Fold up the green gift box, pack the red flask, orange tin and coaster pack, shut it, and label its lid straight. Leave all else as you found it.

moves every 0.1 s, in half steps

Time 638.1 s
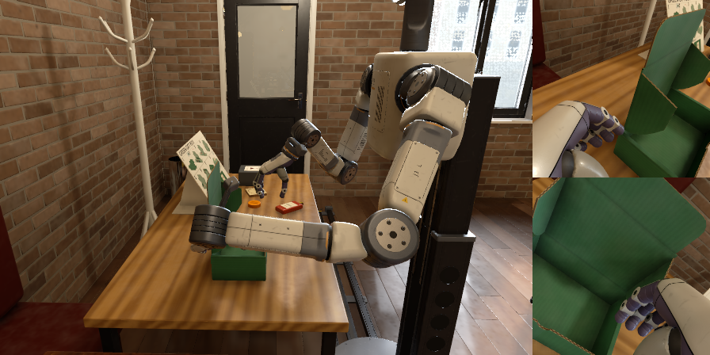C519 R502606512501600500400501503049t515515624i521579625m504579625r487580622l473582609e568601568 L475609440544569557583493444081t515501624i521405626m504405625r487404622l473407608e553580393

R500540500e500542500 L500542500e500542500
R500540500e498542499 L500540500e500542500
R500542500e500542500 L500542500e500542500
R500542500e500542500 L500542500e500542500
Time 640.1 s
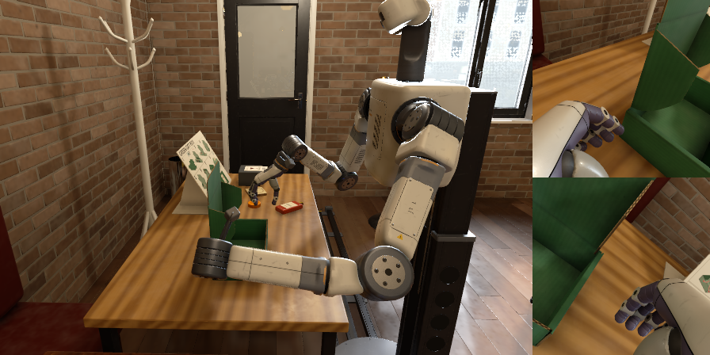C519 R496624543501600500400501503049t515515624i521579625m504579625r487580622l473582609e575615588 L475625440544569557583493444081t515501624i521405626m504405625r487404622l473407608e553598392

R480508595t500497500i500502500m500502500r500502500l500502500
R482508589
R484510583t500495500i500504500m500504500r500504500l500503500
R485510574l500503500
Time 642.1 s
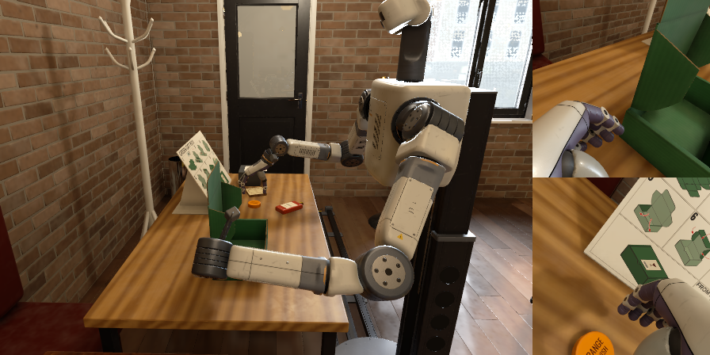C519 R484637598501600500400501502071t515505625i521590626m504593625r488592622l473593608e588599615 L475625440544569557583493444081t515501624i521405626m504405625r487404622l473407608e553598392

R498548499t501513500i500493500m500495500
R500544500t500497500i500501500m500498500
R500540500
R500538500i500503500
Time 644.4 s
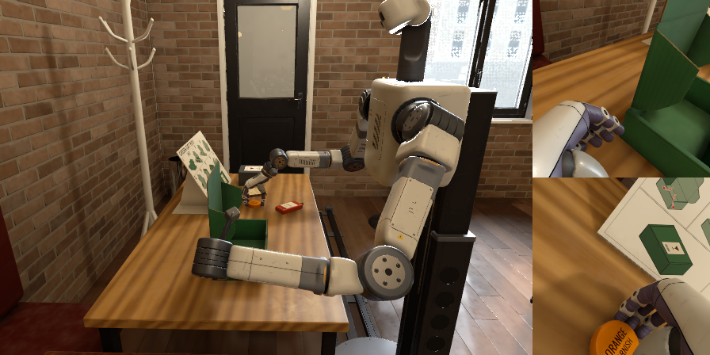C519 R484650598500600500400500502052t515512625i521578625m504579625r488575622l472576609e589602611 L475625440544569557583493444081t515501624i521405626m504405625r487404622l473407608e553598392

Rt501517498i500492499m500496499
Rm500496499
Rt501517498i499489499m500492499r500496500l500497500
hold
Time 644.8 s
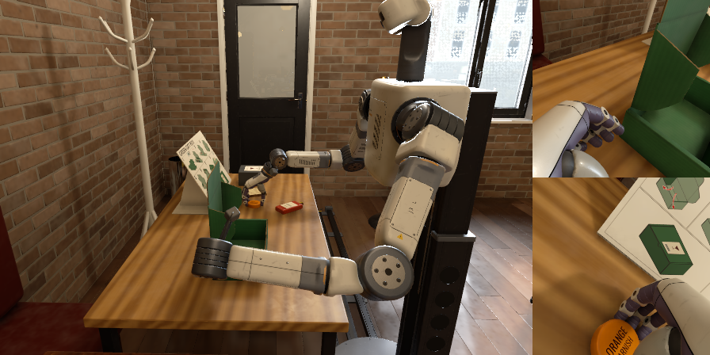C519 R484650598501600500400501502048t515515624i521578625m504579625r488574622l472575609e589602611 L475625440544569557583493444081t515501624i521405626m504405625r487404622l473407608e553598392

hold
Ri500489498
hold
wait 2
R500486500
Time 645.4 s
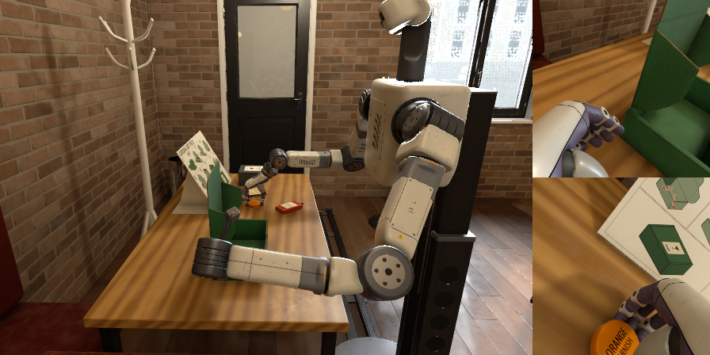C519 R484650598500600500400500502048t515514625i521577625m504578625r488570622l472573609e589602611 L475625440544569557583493444081t515501624i521405626m504405625r487404622l473407608e553598392

R500464500
R500458500
R502476501
Rt501516498i499491499
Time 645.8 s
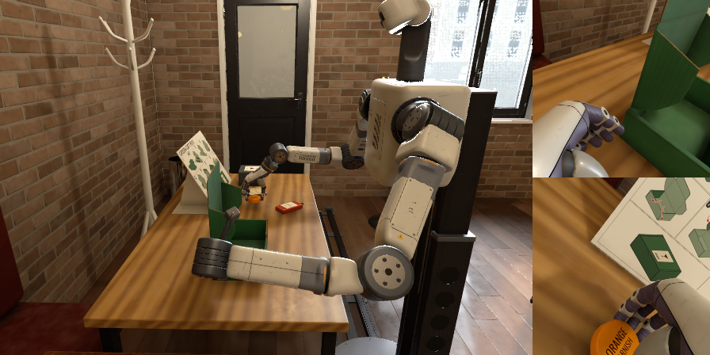C519 R484644598500600500400500502048t515514625i521577625m504578625r488570622l472573609e589601612 L475625440544569557583493444081t515501624i521405626m504405625r487404622l473407608e553598392

hold
hold
R505474479t501515498
R511450456
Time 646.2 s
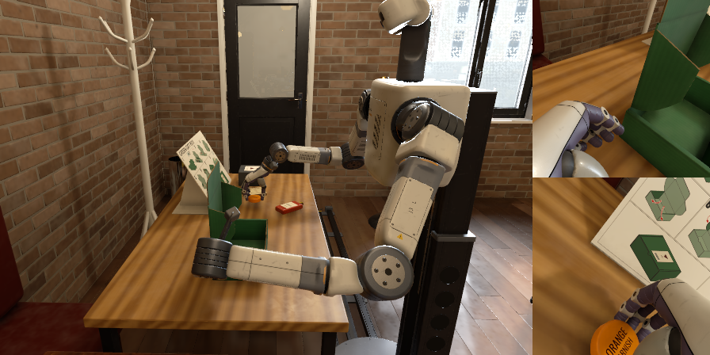C519 R484642597501600500400501502048t515514625i521577626m504578625r488570622l472573609e589601613 L475625440544569557583493444081t515501624i521405626m504405625r487404622l473407608e553598392

R516448432
R523462415500498500500
R525470406
R523470408
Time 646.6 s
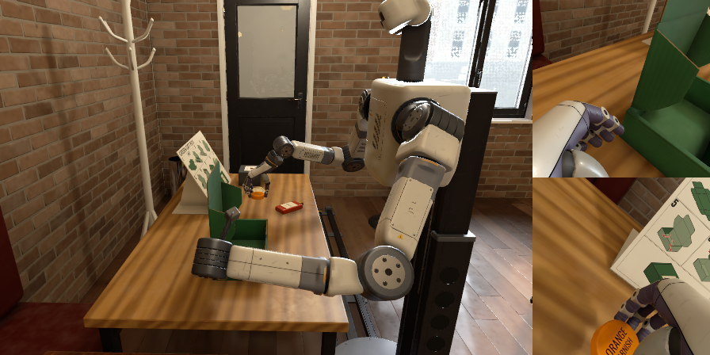C519 R489633580500600500400500502048t516514625i521577626m504578625r488570622l472573609e588603610 L475625440544569557583493444081t515501624i521405626m504405625r487404622l473407608e553598392

R525468406
R525470406
R525478406
R524486403
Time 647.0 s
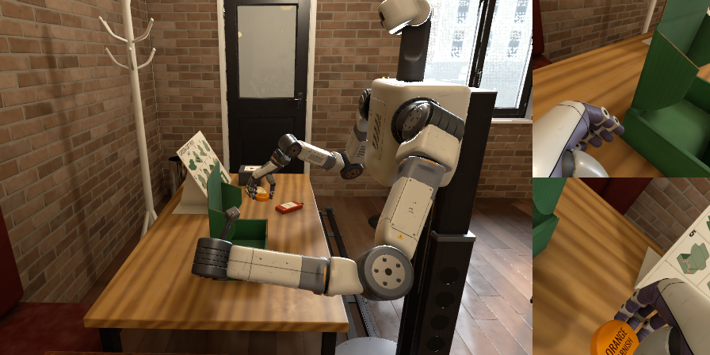C519 R494627561500600500400500502048t516514625i521577626m504578625r488570622l472573609e584609602 L475625440544569557583493444081t515501624i521405626m504405625r487404622l473407608e553598392

R525490402
R526492405
R526492405t499515498
R524492403
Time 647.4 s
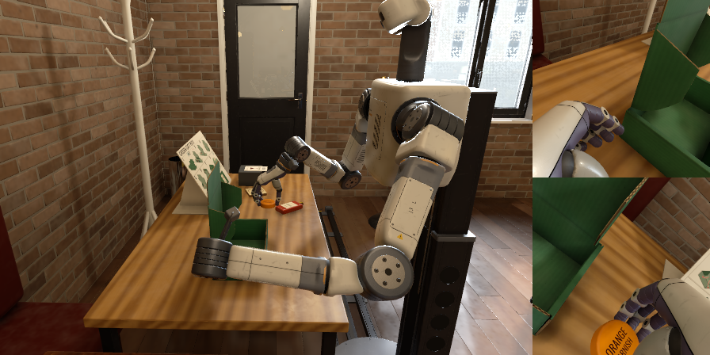C519 R499625540500600500400500502048t515514625i521577626m504578625r488570622l472573609e578615589 L475625440544569557583493444081t515501624i521405626m504405625r487404622l473407608e553598392

R514492404
R503494402
R488496402
R477498403e440500436
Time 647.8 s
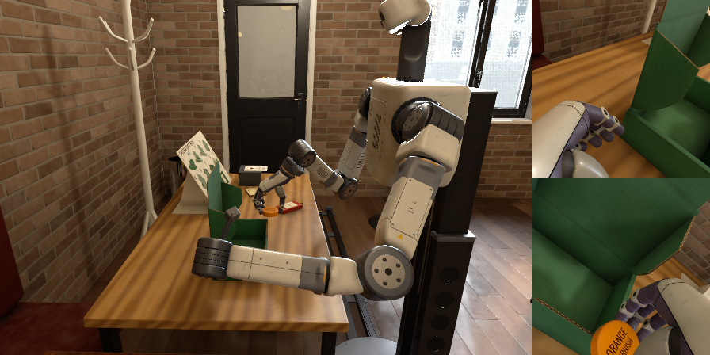C519 R500624519500600500400500502048t514514625i521577626m504578625r488570622l472573609e571619572 L475625440544569557583493444081t515501624i521405626m504405625r487404622l473407608e553598392

R474498404e432490447
R471500404e441488439
R469502407
R465504407
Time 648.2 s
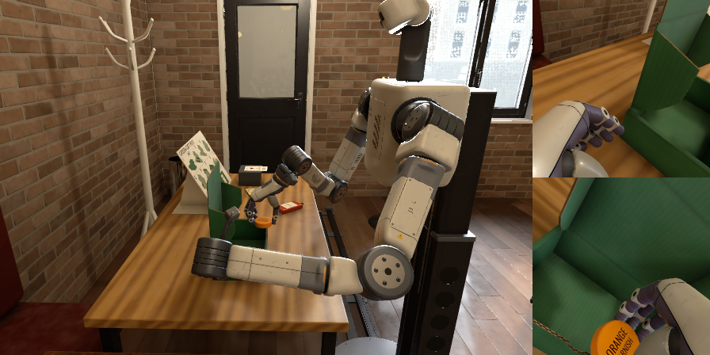C519 R494624499501600500400501502048t514514625i521577626m504578625r488570622l472573609e558617559 L475625440544569557583493444081t515501624i521405626m504405625r487404622l473407608e553598392

R454512414
R444518421e451474449
R442526427e433462473
R448534436t502515498e427456491
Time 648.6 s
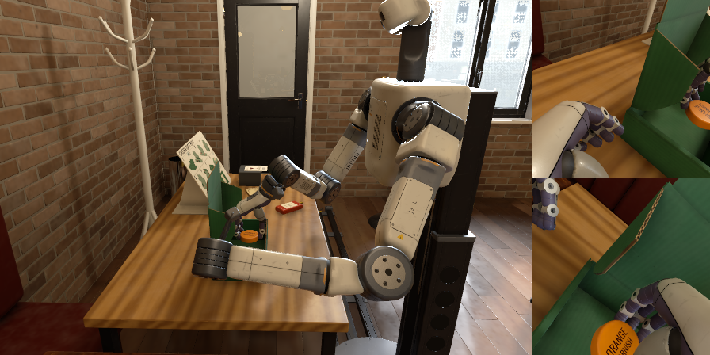C519 R484627481501600501400501501048t514514625i521577626m504578625r488570622l472573609e547612547 L475625440544569557583493444081t515501624i521405626m504405625r487404622l473407608e553598392

R463560460e454470506
R480582483e492494511 L500500500
R494578498
R497560500
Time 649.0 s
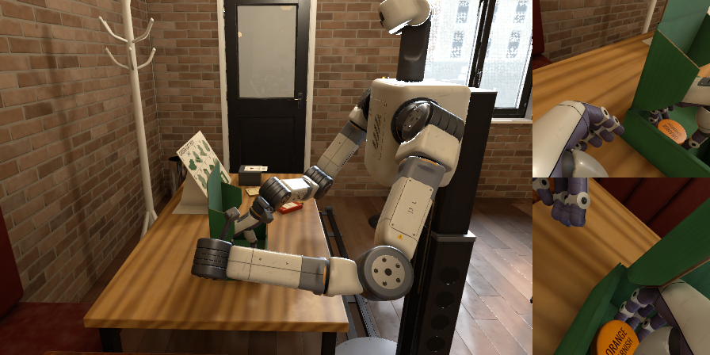C519 R479642476501600500400501501048t516514625i521577626m504577625r488570622l472573609e543609547 L475625440544569557583493444081t515501624i521405626m504405625r487404622l473407608e553598392

R499546502
R500538500
R500520500
R500506500
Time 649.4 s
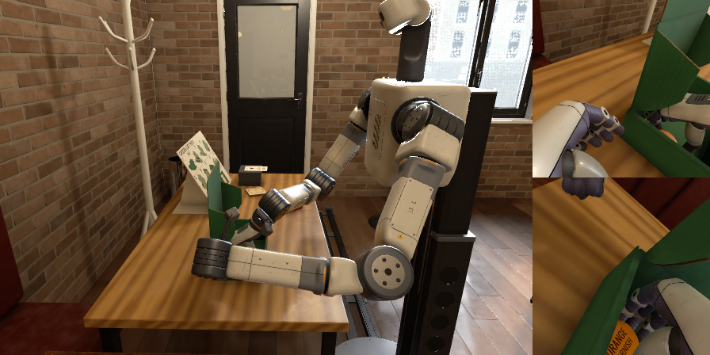C519 R478649476501600500400501501048t516514625i521577626m504577625r488570622l472573609e545610547 L475625440544569557583493444081t515501624i521405626m504405625r487404622l473407608e553598392

hold
hold
Rt500511499i500493499m501495499
Rt500504500i500498500m500498500
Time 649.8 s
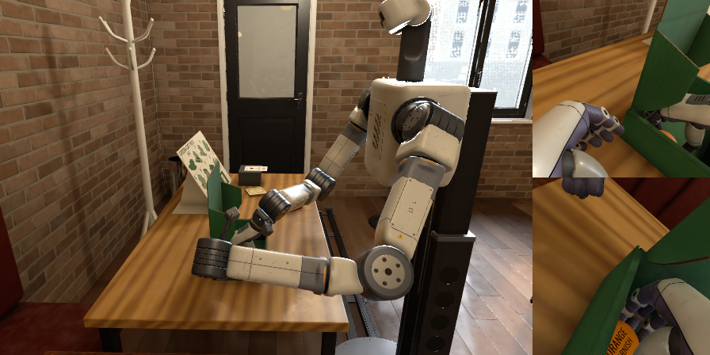C519 R478649476500600500400500501049t515513625i521577626m504578625r488570622l472573609e545610548 L475625440544569557583493444081t515501624i521405626m504405625r487404622l473407608e553598392

Rt500499500i500501500m500501500r500501500l500501500
Rt500497500i500503500m500503500r500504500l500504500
Rt500495500i500505500m500505500r500506500l500506500
Rt500493500i500509500m500508500r500513500l501513501
Rt500496500i500506500r500513500l501510501
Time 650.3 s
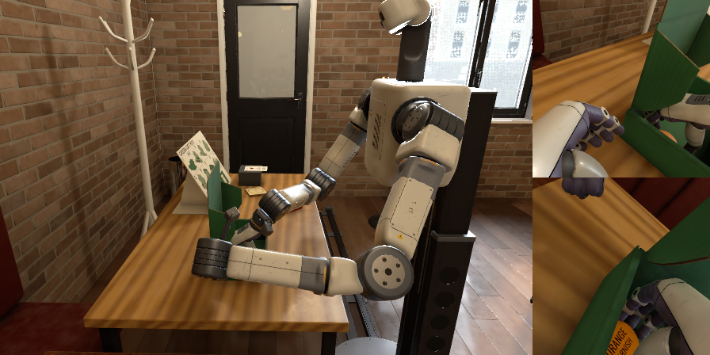C519 R478649476500600500400500501060t515508625i521583626m504583626r488577622l472581609e545610548 L475625440544569557583493444081t515501624i521405626m504405625r487404622l473407608e553598392

hold
Rt500501500m500501500l500503499
hold
R500492500
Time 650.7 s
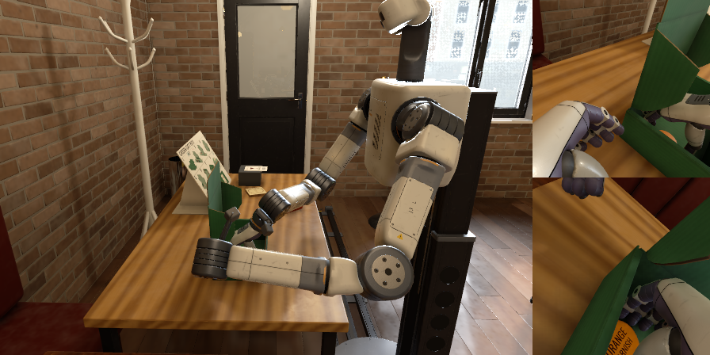C519 R478649476500600500400500501064t515507625i521586626m504587626r488587622l473588609e545610548 L475625440544569557583493444081t515501624i521405626m504405625r487404622l473407608e553598392

R503458500
R506420502e470480510
R515406506e460474520
R527414517e472482524
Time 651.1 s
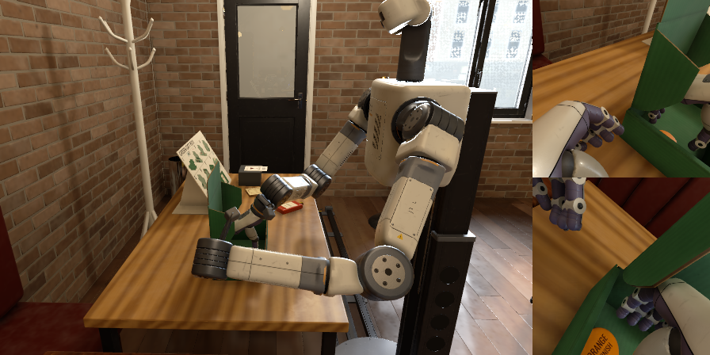C519 R480636476500600500400500501064t515507625i521586626m504587626r488587622l473589609e540607550 L475625440544569557583493444081t515501624i521405626m504405625r487404622l473407608e553598392

R543442542e499500542
R554466568
R561480582
R561482585
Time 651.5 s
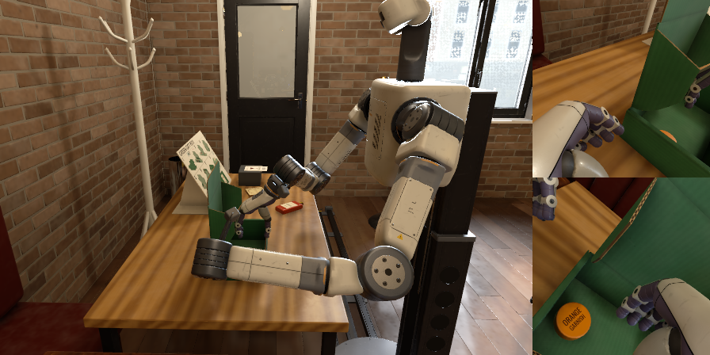C519 R490626488500600500400500501064t515507625i521586626m504587626r488587622l473589609e543608561 L475625440544569557583493444081t515501624i521405626m504405625r487404622l473407608e553598392

R549488591
R536496596
R527500602e539494599
R527502602e541486600
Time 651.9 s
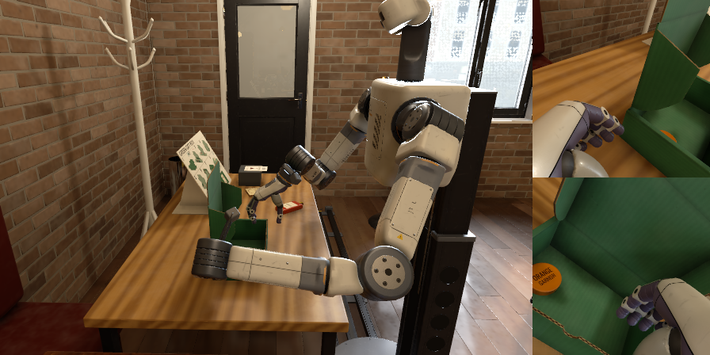C519 R499625508500600500400500501064t515507625i521586626m504587626r488587622l473589609e551609579 L475625440544569557583493444081t515501624i521405626m504405625r487404622l473407608e553598392

R525500603e548480600
R526502599500502500500t500499500i500501500m500501500r500501500e554476595
R524502595500510500500e555474583
R523506589501520498500t500498500i500502500m500502500r500502500l500501500e556476566
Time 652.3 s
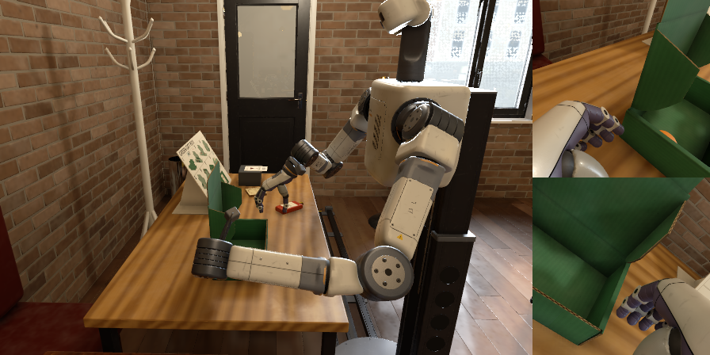C519 R504625529500600500400500504065t515507625i521587626m504587626r488587622l473589609e562605600 L475625440544569557583493444081t515501624i521405626m504405625r487404622l473407608e553598392

R523508587501530498500e554480552
R523510584500536500500t500497500i500503500m500502500r500503500l500503499e551482542
R523510584502538501500e550482540
R524510582502538501500t500497500i500503500m500503500r500503500l500503499e547478537
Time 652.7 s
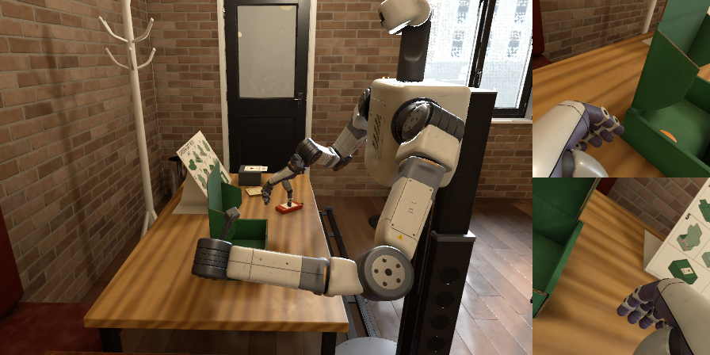C519 R509627547500600500404500528070t515504625i521590626m504589626r488590622l473592608e573601610 L475625440544569557583493444081t515501624i521405626m504405625r487404622l473407608e553598392

R524510582501538498500l500501500
R522510581501538498500t500497500i500502500m500503500r500502500l500502499
R521508583500538500500
R523510584500538500500t500497500i500503500m500502500r500502500l500502499
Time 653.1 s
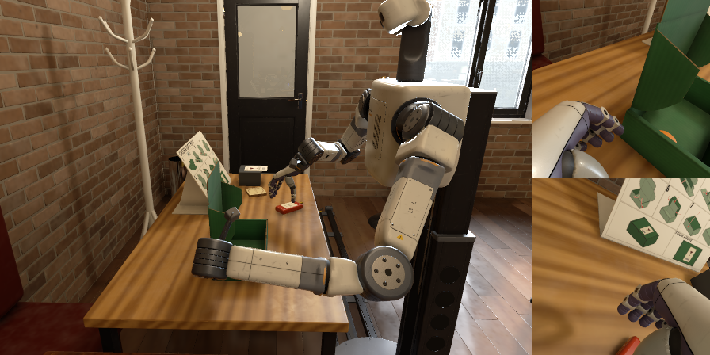C519 R513629565500600500416500553076t515501625i521592626m504592626r488592622l473592608e584595618 L475625440544569557583493444081t515501624i521405626m504405625r487404622l473407608e553598392

R524510585500538500500r500502500
R524510582501538498500t500498500i500503500m500503500r500503500l499505498e537460530
R522508581503538500500e533458529
R520508577503536500500
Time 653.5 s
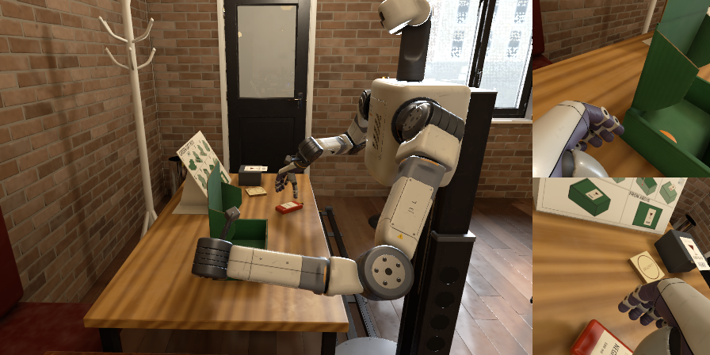C519 R518630582500600500434500575081t515499625i521595626m503595626r487595622l473594607e592586625 L475625440544569557583493444081t515501624i521405626m504405625r487404622l473407608e553598392

R513506550500522500500
R507502518500508500500
R502500501
hold
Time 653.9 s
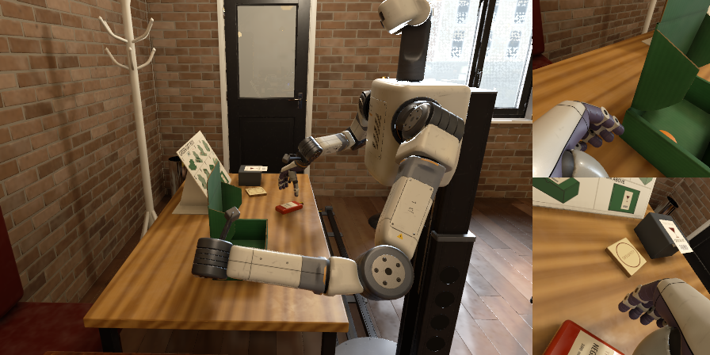C519 R520631589500600500442500581082t515498625i521595626m503596626r487596622l473595607e595583627 L475625440544569557583493444081t515501624i521405626m504405625r487404622l473407608e553598392

R498504499r500498500l499500500
R498522499t500506501i500497501m501498500
R498542499t500503500i500497500m501496500r500496500l500499501
R500552497
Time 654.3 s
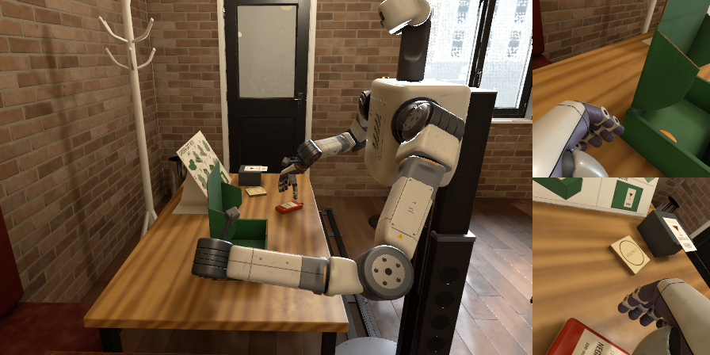C519 R520635589500600500441500581077t515502625i521593626m504594626r488593622l472593608e596585625 L475625440544569557583493444081t515501624i521405626m504405625r487404622l473407608e553598392

R500552497t500501499i500499499
R501546498t500502500i500501500
R500540500t500512500i500495500m500496499
R500536500t500499500i500499500m500499500
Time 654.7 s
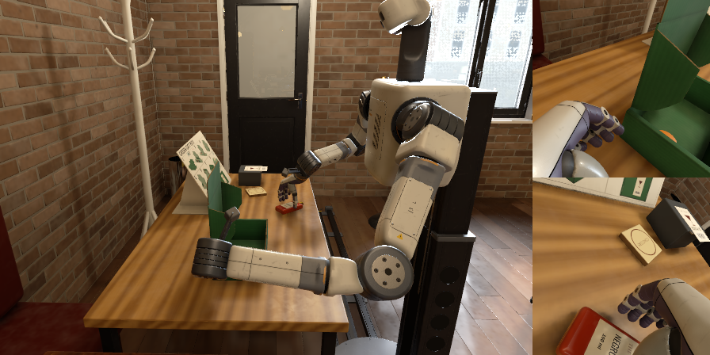C519 R520645588500600500441500581071t515505625i521592626m504591625r488592622l473593608e597589623 L475625440544569557583493444081t515501624i521405626m504405625r487404622l473407608e553598392

R500534500e501508496
R500522500t500494499m500502500
hold
hold
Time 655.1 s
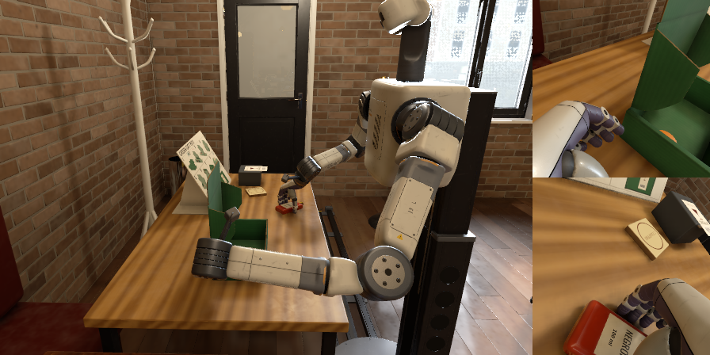C519 R520650588500600500441500581074t515502624i521591626m504591625r488592622l473593608e597590622 L475625440544569557583493444081t515501624i521405626m504405625r487404622l473407608e553598392

hold
Rt500508500i500495500m500494500r500495500l500492502
Rt500514500i500489500m500488500r500489500l500485502
Rt500513500i500489500m500488500r500489500l500492501
Rt500505500i500490500m500494500r500490500l500496500
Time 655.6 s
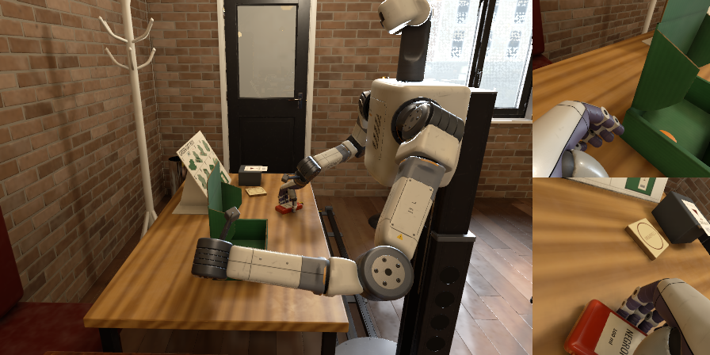C519 R520650588500600500441500581055t515512624i521582626m504582625r488582622l473582609e597590622 L475625440544569557583493444081t515501624i521405626m504405625r487404622l473407608e553598392

Rt499500500i500500499m499500500r500495500l500498500
Rt500507500i500498500m500499500r500499500
Rt500516499i500496500m500497500r500499499
Rt501520497i500493499m500496499
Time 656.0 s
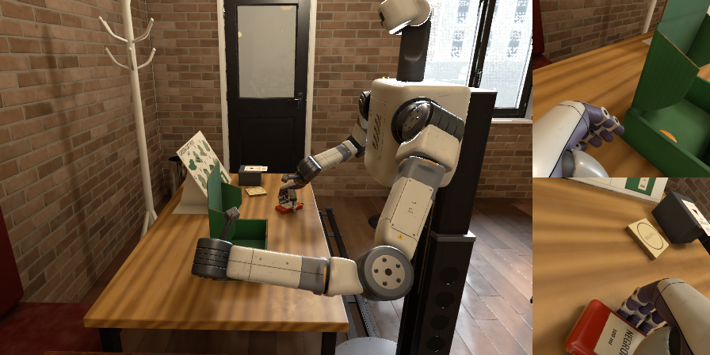C519 R520650588500600500441500581054t516513624i521581626m504582626r487581622l473580610e597590622 L475625440544569557583493444081t515501624i521405626m504405625r487404622l473407608e553598392

Rt500518498i500492499
Rt500518498i500490499m500493499
hold
hold
Rt499518497
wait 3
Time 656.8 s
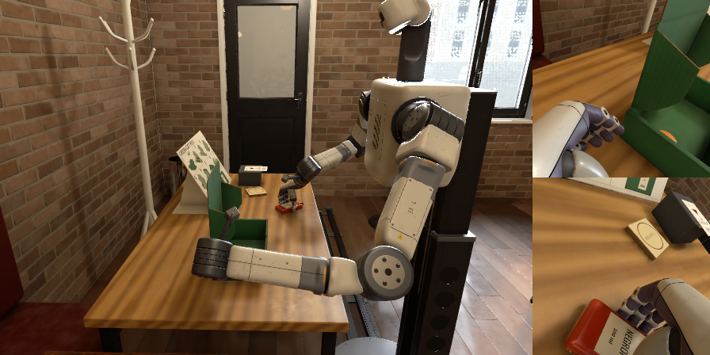C519 R520650588500600500441500581053t516513624i521581625m504581625r487581621l473580609e597590622 L475625440544569557583493444081t515501624i521405626m504405625r487404622l473407608e553598392

R500496500
R500476500
R500456500
R500464500
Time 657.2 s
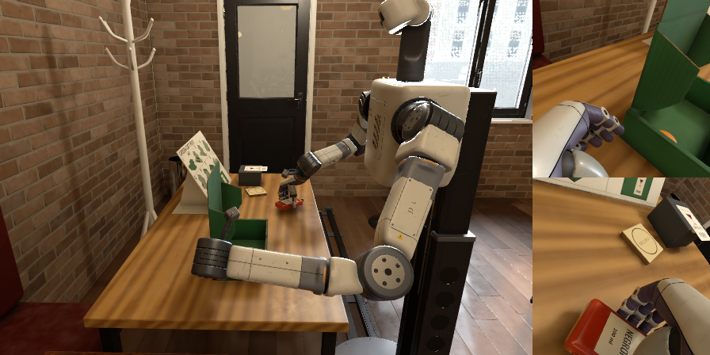C519 R520644588500600500441500581053t516513624i521581625m504581625r487581621l473580609e597588623 L475625440544569557583493444081t515501624i521405626m504405625r487404622l473407608e553598392

R501484498
hold
hold
R495474484500492500500
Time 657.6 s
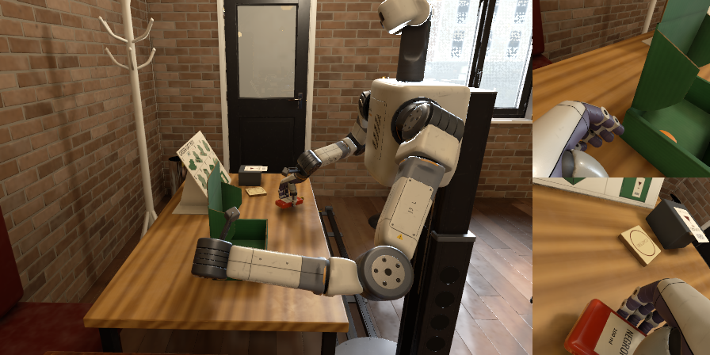C519 R520644588500600500441500581053t516513624i521581625m504581625r487581621l473580609e597588623 L475625440544569557583493444081t515501624i521405626m504405625r487404622l473407608e553598392

R489450464500482500500
R483448445500474500500
R480462430500468500500
R477470423500464500500e459524482
